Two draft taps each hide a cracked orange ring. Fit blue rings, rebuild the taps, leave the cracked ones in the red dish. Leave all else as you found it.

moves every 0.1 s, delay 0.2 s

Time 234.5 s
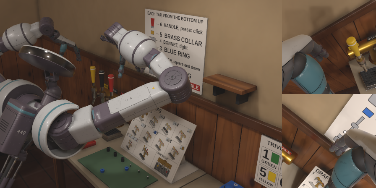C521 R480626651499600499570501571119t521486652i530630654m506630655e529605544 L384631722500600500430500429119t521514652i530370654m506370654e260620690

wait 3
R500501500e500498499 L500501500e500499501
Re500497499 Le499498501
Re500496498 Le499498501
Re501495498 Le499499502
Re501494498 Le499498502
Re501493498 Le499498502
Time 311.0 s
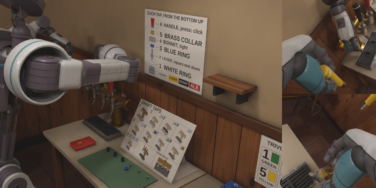C521 R416675724514599493412516545048t523519654i534587654m509587655e477611617 L368634753500600500400500495020t522466653i534425655m509426654e263623689

R483502492t503517498e502499499
R478500497t501518498e496498503
R480500507t498516497e488498509
R487501517t495511498
R498501521t495504499
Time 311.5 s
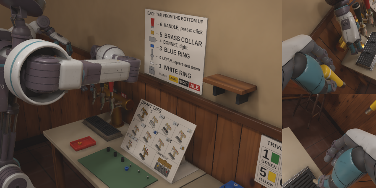C521 R408675722514599493412516546031t527536653i534587654m509587655e476611618 L367634753500600501400500495020t522465653i534425655m509426654e262623689

R508501519t495496501 Lt502477493m500507497
R516499514t496491502
R520498508t496488502
R521498498t497485502
R518499488t499483502
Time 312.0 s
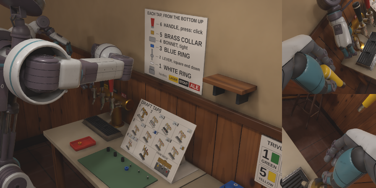C521 R412675731514599492412516545026t521541651i534587654m509587655e469611623 L367634753500600500400500495020t521465653i534425655m509425654e262623689

R510501482t502483502e520499486
R500501480t506486502
R491501481t509493502
R487502485t509500501
R483502490t507505500
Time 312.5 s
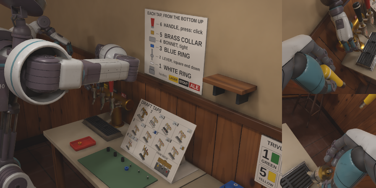C521 R416675724514599493412516545049t518518654i534587654m509587655e477611617 L368634753500600500400500495020t521465653i534425655m509425654e263623689

R480501496t505509500
R482501506t502512499
R487500516t499514499
R496500520t496514498
R506501521t493511499e486497511
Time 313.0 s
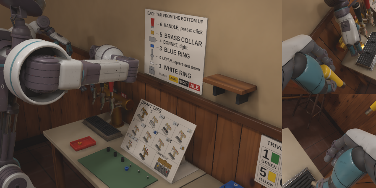C521 R408676724514599492413516546043t531523654i534587654m509587655e474612619 L367634753500600500400500495020t521465653i534425655m509425654e263623689

R517501518t487507499e492496506
R523500511t488499500
R523500499t489493501
R519500488t493489501
R510500482t497487502 Lt503478494
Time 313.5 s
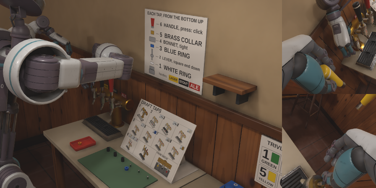C521 R414675731514599492413516546026t519541651i534587654m509587655e470610622 L367634753500600500400500495020t521465653i534425655m509425654e263623689

R500501480t503486502
R491502482t507489502
R487502484t511496502
R482501489t514502502e504499498
R477501494t514509501e498498502
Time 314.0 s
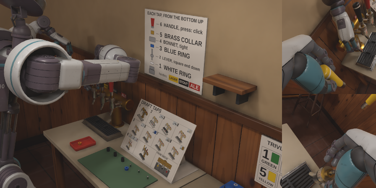C521 R415676723514599493412516545049t511518653i534587654m509587655e478612616 L368634753500600500400500495020t522466653i534425655m509425654e263623689

R478499504t512514500e489499509
R484499516t506518499e482499513
R495500522501500502500t499518498e483500512
R506500522t496515498
R517499518502499503500t489509498
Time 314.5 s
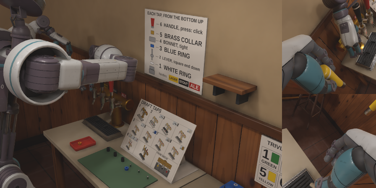C521 R407676726513599493412515546039t535528654i534587654m509587655e472611620 L367634752500600501400500495020t522466653i534425655m509425654e262623689

R524499512502499504500t491500500
R527499500502500503500t489495500
R526498488502500503500t491490502
R518498477502499503500t494487502
R511499471502499503500t499484503e531506474
